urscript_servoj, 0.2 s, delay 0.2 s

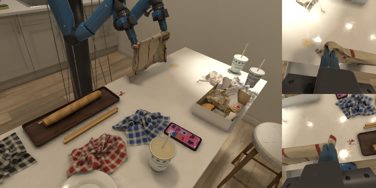R joints -47 6 132 -27 -108 31, 431 15 1178, 60 0 -80, -1 -100 -1, 3. L joints 15 -2 145 9 -111 -10, 434 276 1176, 53 -1 -85, -1 -100 1, 3. Torso joints 838. Base. Camera 1043 -650 1560, -49 61 -63, 73 67 9
servoj([-0.8124, 0.1095, 2.2969, -0.4740, -1.8918, 0.5497]) # right
rq_move(246) # right
servoj([0.2591, -0.0432, 2.5229, 0.1550, -1.9381, -0.1686]) # left
rq_move(247) # left
set_torso([0.838])
set_base([0.000, 0.000, 0.0000])

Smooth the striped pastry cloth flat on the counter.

servoj([-0.7781, 0.0917, 2.2262, -0.3977, -1.8828, 0.5842]) # right
rq_move(241) # right
servoj([0.2374, -0.0636, 2.4394, 0.1143, -1.9192, -0.1743]) # left
rq_move(255) # left
set_base([0.000, 0.000, -0.0001])
